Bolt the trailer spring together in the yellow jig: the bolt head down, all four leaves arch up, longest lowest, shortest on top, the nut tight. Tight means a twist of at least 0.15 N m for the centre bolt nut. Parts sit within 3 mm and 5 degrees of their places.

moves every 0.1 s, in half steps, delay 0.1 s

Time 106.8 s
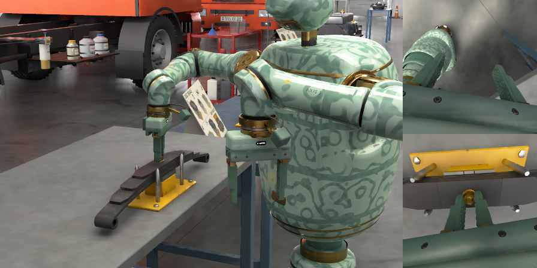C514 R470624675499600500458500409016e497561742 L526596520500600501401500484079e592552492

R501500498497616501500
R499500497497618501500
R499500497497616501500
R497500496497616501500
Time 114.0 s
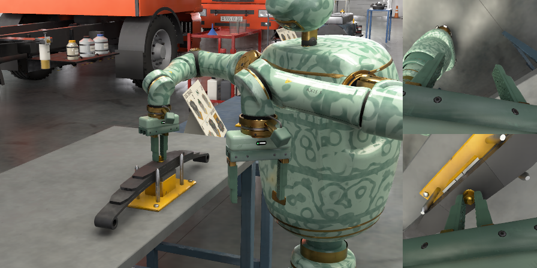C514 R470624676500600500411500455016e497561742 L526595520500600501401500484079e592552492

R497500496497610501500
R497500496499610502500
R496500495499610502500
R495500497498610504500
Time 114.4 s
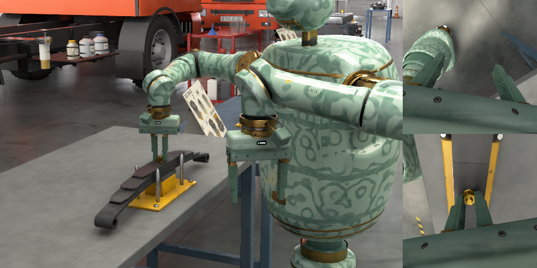C514 R471624676501600501405501533016e496562742 L526595520500600501401500484079e592552492

R495500497498608504500
R495500497498610504500
R492500498498610504500
R492500498498610504500
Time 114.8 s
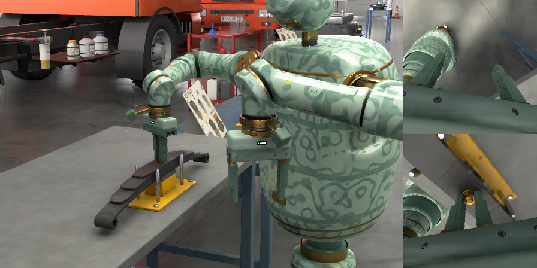C514 R471624675501600500457500590016e497562742 L527595520500600501401500484079e592552492

R491500500498610504500
R491500500498612504500
R491500500499610502500
R490500502499612502500
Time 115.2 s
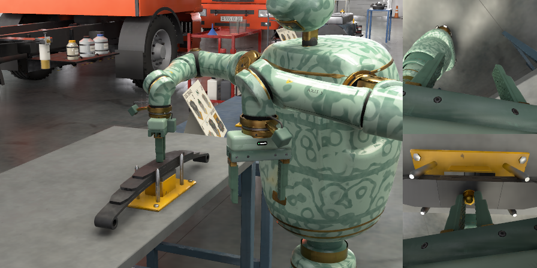C514 R471624675501600500533500594016e496562742 L527596520500600501401500484079e592552492

R492500503499612502500
R491500504501612503500
R493500505501610503500
R493500505499608502500
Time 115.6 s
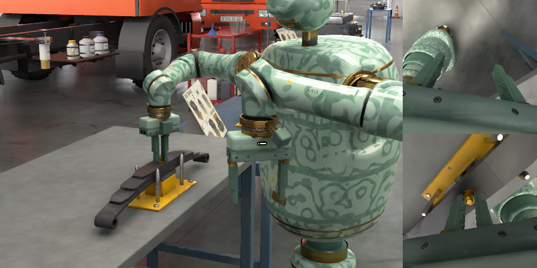C514 R471624674500600499591500542016e496562742 L527596520500600501401500484079e592552492

R493500505499602502500
R495500506502592501500
R495500506502572501500
R495500504500550500500
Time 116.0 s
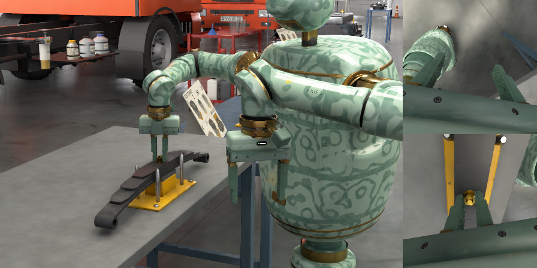C514 R471624675500600500598500480018e496562742 L526596520500600501401500484079e592552492

R495500504499526502500
R496500503501510503500
hold
hold
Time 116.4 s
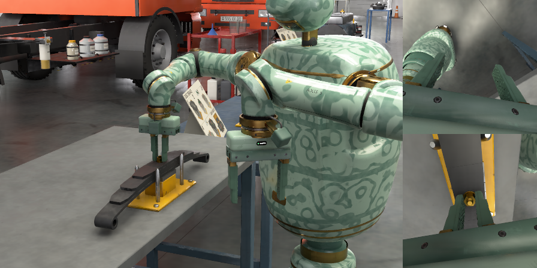C514 R471624675500600500595500468018e497562742 L526596520500600501401500484079e592552492

R495500502501500503514
hold
R499500502500500500500
hold
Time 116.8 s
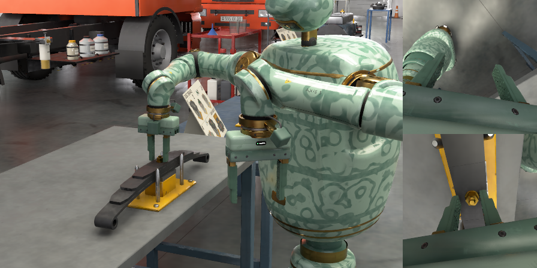C514 R470624675499600500595500468032e497562742 L526596520500600501401501484079e592552492

R502496501
R502482501
R501462498
R502440487500496500500
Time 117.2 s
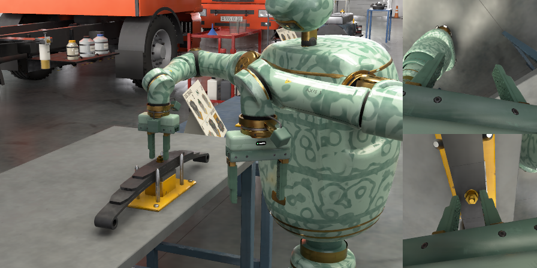C514 R470620675499600500595500468032e497560743 L526596520500600501401501484079e592552492

R501428471500494500505
R501434445500488500500
R502448420500482500504
R502458404501478498500e408536404
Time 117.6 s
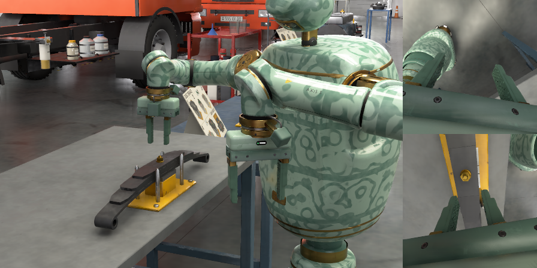C514 R470607665499600499597501476042e486573733 L526596520500600501401501484079e592552492

R502462400501478498504e413494402
R502464400500478500500e425472405
R502466404499478502503e437464407
R503468411499478502500e451460416
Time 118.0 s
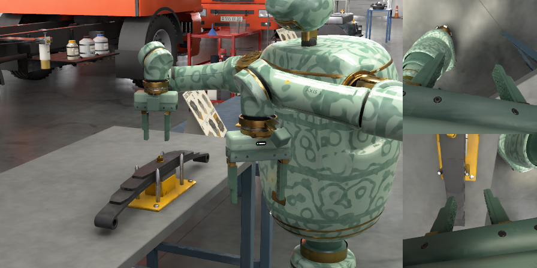C514 R471600645499600500600501492049e470569713 L526596520500600501401501484079e592552492

R503474423500482500500e462466425
R502480443500486500500e475476443
R501488462498492499500e487486464
R500494482498496499500
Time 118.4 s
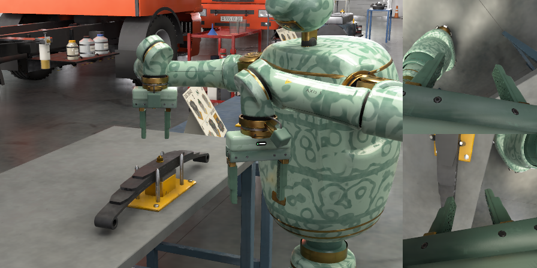C514 R471596632499600501600501502049e465563700 L526596520500600501401501484079e592552492

hold
hold
hold
R502498501
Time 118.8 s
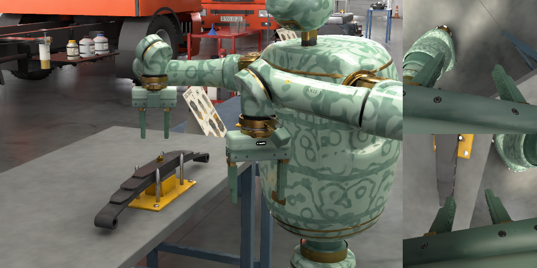C514 R471596631500600500600500502049e464563700 L526596520500600501401501484079e592552492

hold
hold
hold
hold
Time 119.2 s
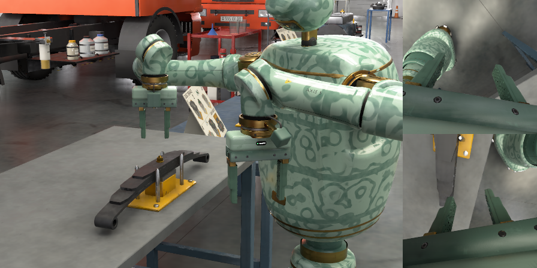C514 R471595631500600500600500502049e464563700 L526596520500600501401501484079e592552492

done
